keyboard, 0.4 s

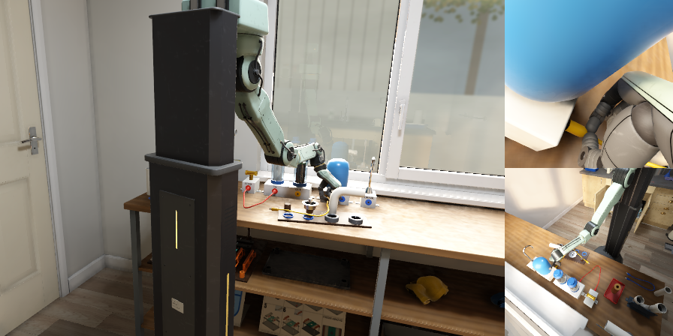R 387 521 1537, -16 99 -2, 92 14 -38, 0, tips 21 48 130, 24 67 132, 8 54 76, -14 52 67. Base. Camera 542, 1 23 97, 100 -4 0

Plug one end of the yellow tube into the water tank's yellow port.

> d2 r1 w7 i1 l1 thumb -2 -10 7 index -2 11 7 middle 0 -1 4 ring 0 -1 4
